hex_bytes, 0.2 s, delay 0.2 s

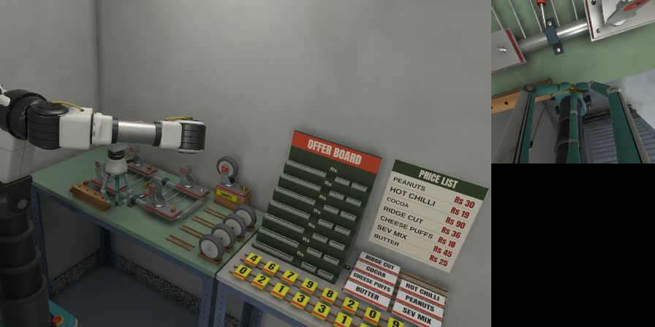R -385 917 1346, 0 100 0, 25 0 -97, 12, tips 0 -13 199, 9 6 198, -11 8 199. Base. Camera 981, 6 45 89, 99 -13 0

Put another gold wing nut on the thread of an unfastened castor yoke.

9CF7676907E57FAA75FF78008008007F57F27FB80E809804800800800
